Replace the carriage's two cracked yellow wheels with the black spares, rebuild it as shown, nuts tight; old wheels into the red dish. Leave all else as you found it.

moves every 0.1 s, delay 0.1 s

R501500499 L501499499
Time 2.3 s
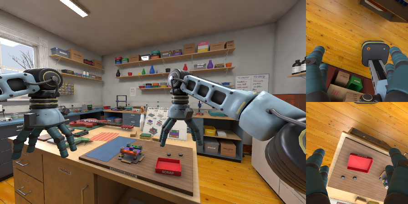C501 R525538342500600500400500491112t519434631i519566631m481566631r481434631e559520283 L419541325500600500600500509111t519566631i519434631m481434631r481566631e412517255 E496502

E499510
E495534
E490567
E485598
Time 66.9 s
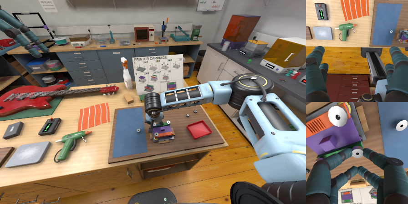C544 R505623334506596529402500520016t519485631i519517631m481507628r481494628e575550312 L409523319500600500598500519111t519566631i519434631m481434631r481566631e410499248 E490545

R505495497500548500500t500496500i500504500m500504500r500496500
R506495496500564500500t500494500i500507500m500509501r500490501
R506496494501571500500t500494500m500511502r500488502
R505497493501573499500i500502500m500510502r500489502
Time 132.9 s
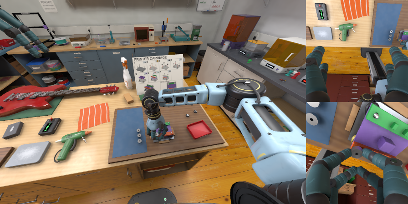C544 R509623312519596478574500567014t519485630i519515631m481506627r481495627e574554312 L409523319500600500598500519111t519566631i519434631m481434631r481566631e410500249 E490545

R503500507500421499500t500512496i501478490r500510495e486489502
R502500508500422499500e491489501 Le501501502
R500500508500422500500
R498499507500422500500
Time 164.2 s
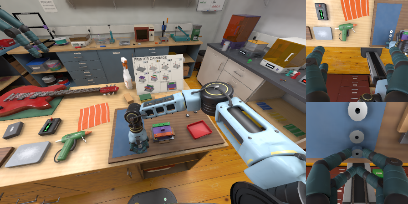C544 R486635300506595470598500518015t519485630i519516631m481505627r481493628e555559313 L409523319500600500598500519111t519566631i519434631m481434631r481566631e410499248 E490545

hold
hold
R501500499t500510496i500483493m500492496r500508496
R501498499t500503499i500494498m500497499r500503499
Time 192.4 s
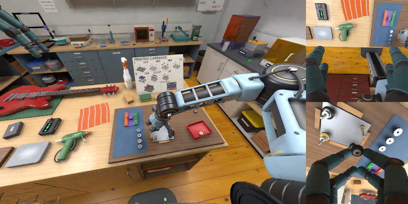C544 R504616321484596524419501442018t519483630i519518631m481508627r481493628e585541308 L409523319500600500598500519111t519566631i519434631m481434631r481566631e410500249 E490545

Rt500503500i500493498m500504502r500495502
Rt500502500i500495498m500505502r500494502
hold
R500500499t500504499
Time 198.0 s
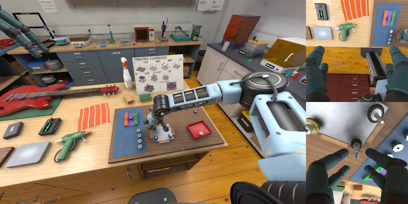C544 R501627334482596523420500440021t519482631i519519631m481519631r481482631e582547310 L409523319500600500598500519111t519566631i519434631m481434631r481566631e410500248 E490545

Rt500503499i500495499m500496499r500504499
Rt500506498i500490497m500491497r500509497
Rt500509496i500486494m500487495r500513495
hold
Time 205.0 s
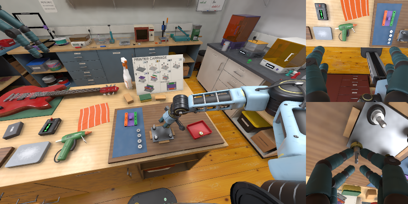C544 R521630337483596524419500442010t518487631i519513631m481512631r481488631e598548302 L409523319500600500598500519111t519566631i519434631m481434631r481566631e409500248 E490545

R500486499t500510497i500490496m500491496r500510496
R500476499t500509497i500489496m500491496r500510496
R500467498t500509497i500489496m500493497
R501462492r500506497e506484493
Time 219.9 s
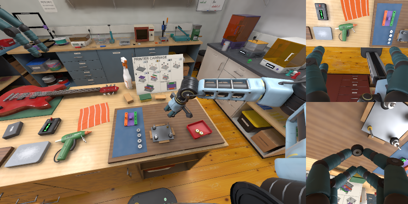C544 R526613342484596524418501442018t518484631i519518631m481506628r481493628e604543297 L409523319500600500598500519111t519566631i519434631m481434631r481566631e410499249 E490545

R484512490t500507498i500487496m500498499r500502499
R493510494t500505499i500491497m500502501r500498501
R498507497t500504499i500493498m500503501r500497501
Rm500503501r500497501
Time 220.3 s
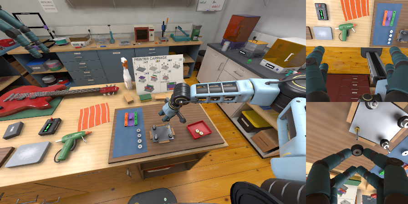C544 R520618339483596524418500442019t518483631i519518631m481507629r481491629e599544301 L409523319500600500598500519111t519566631i519434631m481434631r481566631e409500248 E490545

hold
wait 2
R503502496t500507498i500488496m500496499r500504499
R505505493t500508497i500487495m500495498r500505498
R505507494t500509497i500486495m500494498r500506498
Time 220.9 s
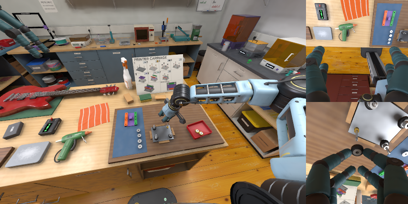C544 R521618339483596524419500442019t518483631i519518631m481507629r481491629e600544301 L409523319500600500598500519111t519566631i519434631m481434631r481566631e409500248 E490545

R503508496i500487495m500497498r500503498
R502508498t500508498m500497499r500503499
R501507498
R500507499
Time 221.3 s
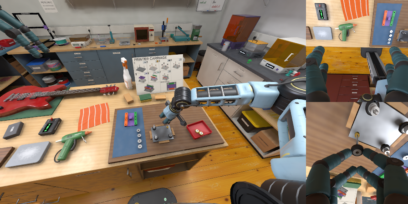C544 R522621338483596524419500442018t518483631i519518631m481506628r481493628e600546301 L409523319500600500598500519111t519566631i519434631m481434631r481566631e409500249 E490545

R500509499i500488496m500498499r500502499
R500513499t500507498i500489497m500499500r500501500
R501517499t500506498i500490497m500501500r500499500
R501520499i500491497
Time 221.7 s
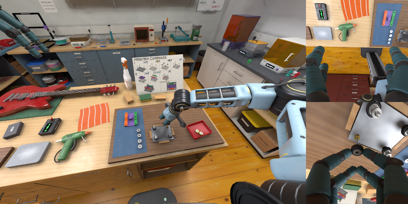C544 R522625338483596524419500442019t518483631i519518631m481506628r481492628e599547301 L409523319500600500598500519111t519566631i519434631m481434631r481566631e409500249 E490545

R500521499t500505498m500501500r500499500
R500518499i500491497
R500514499
Rt500507498i500489497m500498500r500502500
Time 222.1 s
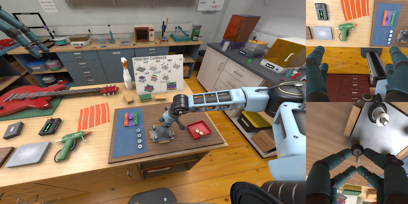C544 R522631338483596524419500442019t518483631i519518631m481507628r481491629e598550302 L409523319500600500598500519111t519566631i519434631m481434631r481566631e409500249 E490545

Ri500488496m500497499r500503499
Rt500508498i500487496
Rt500509497i500486495m500496498r500504498
Ri500485494m500495497r500505497
Rt500510496i500484494m500494497r500506497
Rt500505498i500492497m500498499r500503499
R500500499t500500501i500501500m500501500r500499500
R500495499t500498500i500502500m500503500r500497500
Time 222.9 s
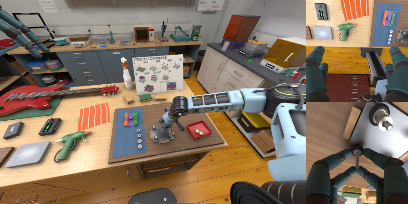C544 R522633338483596524419500442019t518483631i519519631m481506628r481493628e598550302 L409523319500600500598500519111t519566631i519434631m481434631r481566631e409500249 E490545

R500487499t500496500i500504500m500504501r500495501
R500475499t500493500i500507500m500512502r500490502e503487497
R500463499t500494500i500505500m500513502r500489502
R501460494t500497500i500502500m500511502r500490502
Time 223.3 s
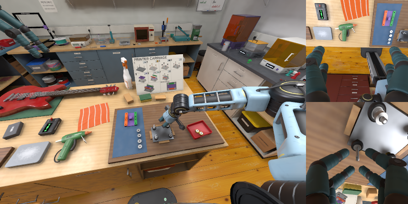C544 R522626338483596524418500442032t518476631i519524631m481516630r481484630e599547301 L409523319500600500598500519111t519566631i519434631m481434631r481566631e410500248 E490545

R502465488500499500500i500499500m500507502
R504476477t500501500m500504501r500496501
R506488465499498500500
R506499461499498500500
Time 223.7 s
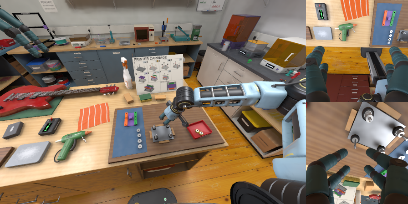C544 R523617332483595524419500441031t518476631i519524631m481522631r481478631e603544298 L409523319500600500598500519111t519566631i519434631m481434631r481566631e410500249 E490545

R505510464499497500500m500501500r500499500
R503521474r500499500e504505498
R502530485
R501529493
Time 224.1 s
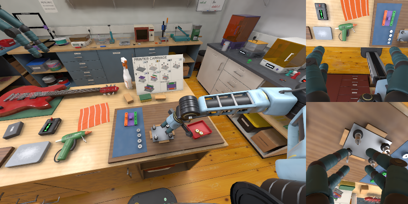C544 R524622323482596523421500439031t518477631i519524631m481523631r481477631e606546297 L409523319500600500598500519111t519566631i519434631m481434631r481566631e409500249 E490545

hold
hold
hold
hold
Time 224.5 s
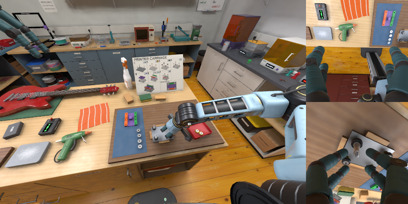C544 R524627322482596523421500439031t518477631i519524631m481523631r481477631e605548297 L409523319500600500598500519111t519566631i519434631m481434631r481566631e409500248 E490545

R500500499
Rt500506500i500493500m500494500r500506500
R500501499501502500500t500512500i500487500m500488500r500512500
R500501499501504500500t500511500m500488500r500512500
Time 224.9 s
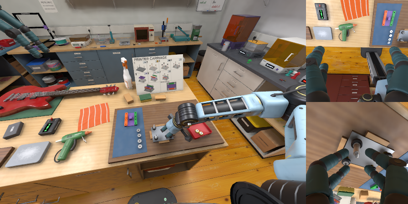C544 R524627322482596523420500440020t518482631i519518632m481518631r481482631e605548297 L409523319500600500598500519111t519566631i519434631m481434631r481566631e409500249 E490545

Rt500504499i500494498m500494499r500505499
Rt500503500i500497500m500496500r500504500
Rt500504499i500495499m500496499r500503499
Rt500507498i500490497m500492497r500508497
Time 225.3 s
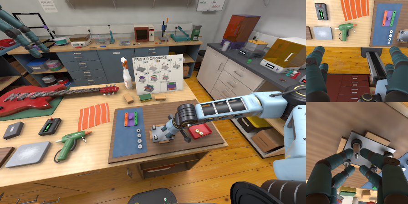C544 R524627322483595524419500442009t518488631i519512631m481511631r481489631e605548298 L409523319500600500598500519111t519566631i519434631m481434631r481566631e409500249 E490545

Rt500509496i500486494m500489495r500511495
hold
Rt500510496i500486494m500493497r500508497
R501497499m500493497r500507497
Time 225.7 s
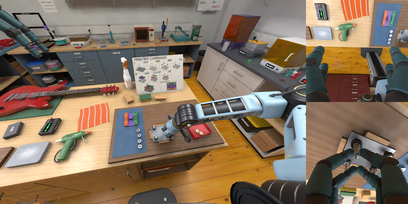C544 R524628322483595524419500442006t518489631i519511631m481506629r481494629e605548297 L409523319500600500598500519111t519566631i519434631m481434631r481566631e409500249 E490545

R501485499
R500472500
R499463506
R497462514
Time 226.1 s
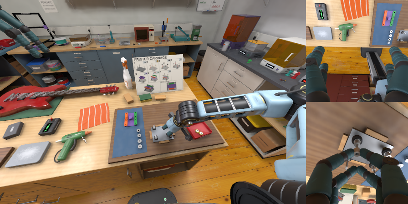C544 R524620323483595524419500442006t518489631i519511631m481506629r481494629e606546296 L409523319500600500598500519111t519566631i519434631m481434631r481566631e409500249 E490545

R494472527e490487506
R492485538e486491511
R492499538e484496513
R494509530
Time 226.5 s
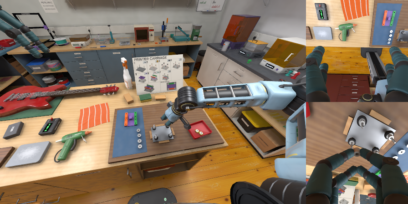C544 R522614333483596524419500442006t518489631i519511631m481506629r481494629e602543299 L409523319500600500598500519111t519566631i519434631m481434631r481566631e409500249 E490545

R497512518
R500510508
R501506502
hold
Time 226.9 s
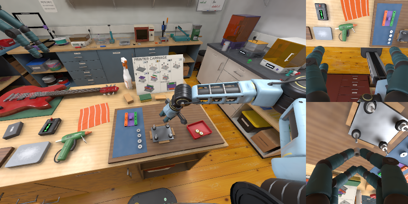C544 R521617338483596524419500442006t518489631i519511631m481506629r481494629e600544300 L409523319500600500598500519111t519566631i519434631m481434631r481566631e409500248 E490545

R500501499
hold
hold
hold
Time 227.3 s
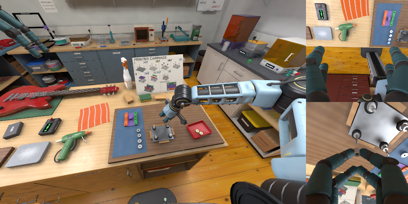C544 R521618338483596524419500442006t518489631i519511631m481506629r481494629e600544300 L409523319500600500598500519111t519566631i519434631m481434631r481566631e409500248 E490545

hold
hold
R501499499
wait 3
R501504497i500484493m500492496r500508496
R502507496500500499500m500491496
R502510497t500510496
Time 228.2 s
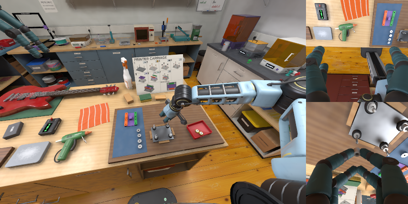C544 R521618338483596524419500442006t518489631i519511631m481506629r481494629e600544300 L409523319500600500598500519111t519566631i519434631m481434631r481566631e409500249 E490545

R502510498r500509496
R501509499
R501507499
R501506499
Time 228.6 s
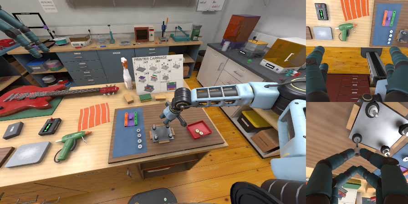C544 R522622337484596524419501442006t518489631i519511631m481506629r481494629e600546301 L409523319500600500598500519111t519566631i519434631m481434631r481566631e409500248 E490545

R500507499
R500510498
R500513498t500509496i500485493m500492496r500508496
R501515498
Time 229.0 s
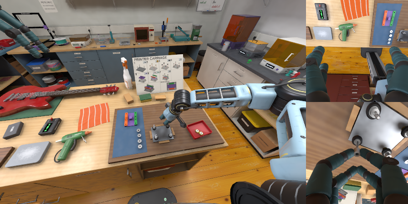C544 R522624337484596524419501442006t518489631i519511631m481506629r481494629e600547301 L409523319500600500598500519111t519566631i519434631m481434631r481566631e409500249 E490545

R501515499
R501513499
R500510499t500510496i500483492m500490495r500509495
Rr500510495
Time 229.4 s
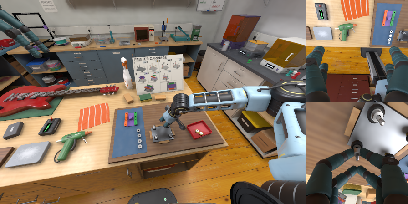C544 R522629337484596524419501442006t518489631i519511631m481506629r481494629e599549302 L409523319500600500598500519111t519566631i519434631m481434631r481566631e409500248 E490545

hold
hold
Rt500511496i500483492
hold
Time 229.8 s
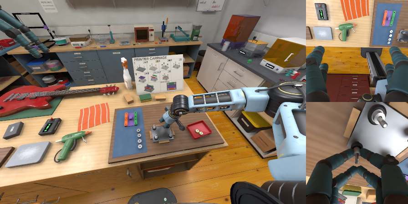C544 R522630337484596524419501442006t518489631i519511631m481506629r481494629e599549302 L409523319500600500598500519111t519566631i519434631m481434631r481566631e409500249 E490545

R501501499
hold
Rt500510496i500484493m500491496r500508496
Rt500508497i500488495m500493497r500506497
R500500499t500503499i500495498m500497499r500502499
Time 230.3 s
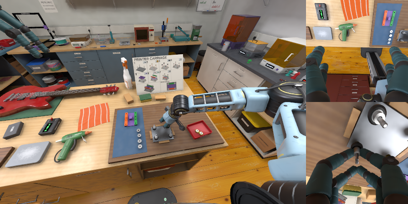C544 R522630337484596524419501442006t518489631i519511631m481506629r481494629e599549302 L409523319500600500598500519111t519566631i519434631m481434631r481566631e409500249 E490545

R500499499t500499500i500501500m500501500r500499500
R500493499t500497500i500503500m500503500r500497500
R500486499t500495500i500505500m500505500r500496500
R500475499t500485499i500515499m500516501r500484501e503488497
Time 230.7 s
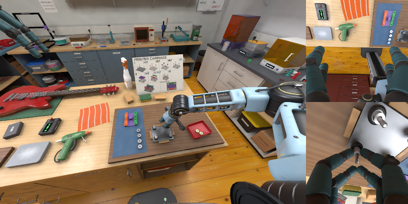C544 R522629337484596524419501442011t518486631i519514631m481508629r481492629e599549302 L409523319500600500598500519111t519566631i519434631m481434631r481566631e409500249 E490545

R499468499t500482500i500518500m500522502r500479502e504484496
R493468500500496500500r500481502
R484474502500490500500m500512501
R469482506500483500500
